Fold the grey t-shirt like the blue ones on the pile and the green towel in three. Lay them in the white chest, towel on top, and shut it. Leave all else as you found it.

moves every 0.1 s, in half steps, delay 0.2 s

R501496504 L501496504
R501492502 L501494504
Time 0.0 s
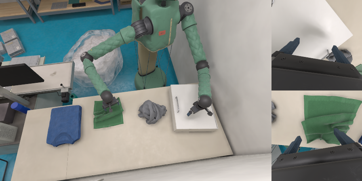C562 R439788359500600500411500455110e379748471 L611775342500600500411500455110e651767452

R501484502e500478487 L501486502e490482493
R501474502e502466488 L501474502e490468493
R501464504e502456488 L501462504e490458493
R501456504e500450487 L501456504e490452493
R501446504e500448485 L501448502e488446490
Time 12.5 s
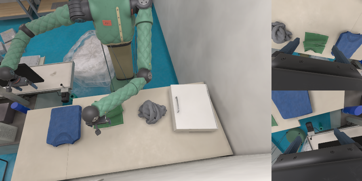C562 R279738382500600500401500488110e262698507 L435725306500600500401500488110e511718397

hold
B500499499
hold
hold
hold
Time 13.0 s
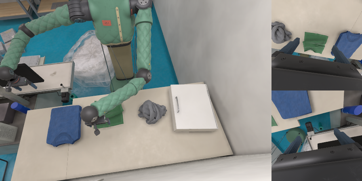C562 R278737382500600500401500488110e261698507 L434725306500600500401500488110e510718396

hold
hold
B500504500
R501496504 B500515500
B500529500
B500541499
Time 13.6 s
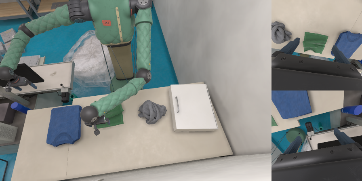C562 R278738382500600500401500488110e262698507 L434725306500600500401500488110e510718397

B501551498
B502558498
B502561498
B501558499
B499551502
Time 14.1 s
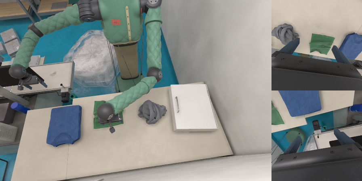C562 R302737386500600500401500488110e285698511 L459725309500600500401500488110e536719400

B499543502
B499531501
B499516501
hold
hold
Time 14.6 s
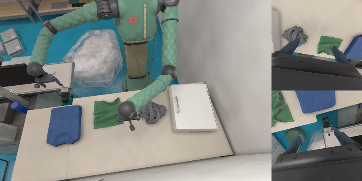C562 R327737388500600500401500489110e311698514 L483725312500600500401500488110e558717402

hold
hold
hold
hold
hold
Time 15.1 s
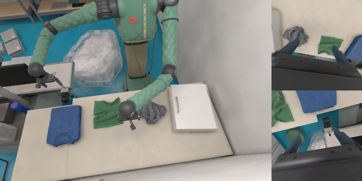C562 R328738389500600500401500489110e312698514 L483725312501600500401501488110e560718402

hold
hold
hold
L503496503
R503494503e501506482
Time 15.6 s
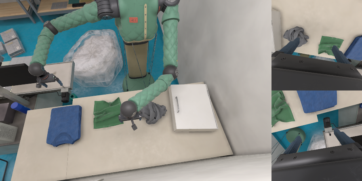C562 R329737389500600500401500489110e312698514 L484725312500600500401500488110e560718402

Re507522483
Re508524481
Re508522481
R506500500500500500460e509526478 L498502506500500500460
R519512487500500500460e506520466 L491514508500500500460e495488494
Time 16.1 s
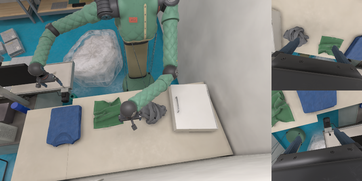C562 R328737389500600500401500488110e314704513 L485725312500600500401500488110e561718402

R535526473500500500460e499500456 L486532512500500500460e509486492
R551538457500500500460 L480548517500500500461e512486493
R559546449500500500474 L477556520499498502500e512486493
R564548447 L475560521e501494496
R564546448e504494426 L475558521e482510505
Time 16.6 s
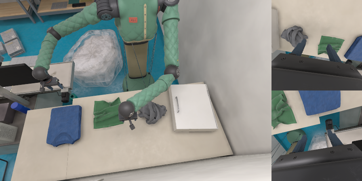C562 R335744382500600501401500489070e315707506 L481732314501600500401501488070e564717402

R559546451 L474558523e472520510
R559546451e518522426 L474556523500498500500
R559546449e527538425 L475558521
R563548446e544570426 L473560521
R565548445498502499500 L473560521
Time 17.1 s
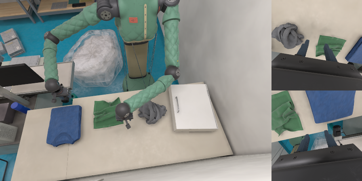C562 R352758368500600501401500489050e316706489 L473750319500600500401500487051e564721404

R566550443 L472562523
R565550445 L474560523
R564548447 L475560521499498502500
R564548447 L472560523
R563548446 L472560523
